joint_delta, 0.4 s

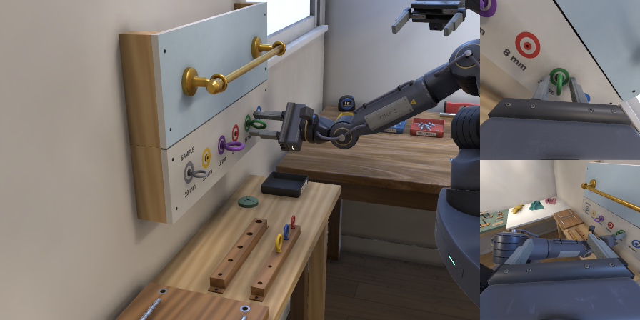R joints -21 -49 -14 113 23 73 127, 222 -211 458, 53 77 -35, 82 -58 -2, 110. L joints -78 79 -53 84 49 -32 -136, 600 -219 230, 96 -28 0, -20 -70 69, 39. Torso joints 474. Camera 519 1079 638, 9 -93 -36, -100 -9 -3

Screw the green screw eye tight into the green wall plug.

L591416670498484400868511
